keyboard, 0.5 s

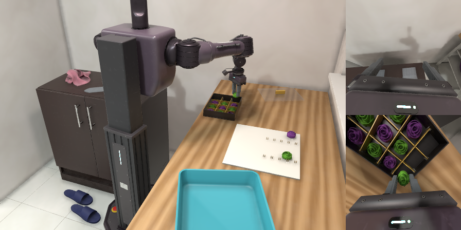R 367 731 1594, 0 100 0, -41 0 91, 33. L -176 576 1886, 22 66 72, 88 18 -44, 110. Base. Camera 809, -1 48 88, 100 2 0

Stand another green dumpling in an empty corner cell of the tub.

R> f31 x2
